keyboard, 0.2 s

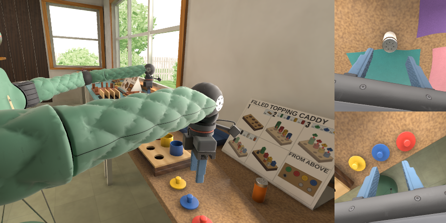R 98 313 462, 0 100 0, 13 0 -99, 45. L -132 326 1480, 0 100 0, 13 0 -99, 65. Base. Camera 1235, 1 29 96, 100 -5 0

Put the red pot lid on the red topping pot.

R> d7 f16 s21
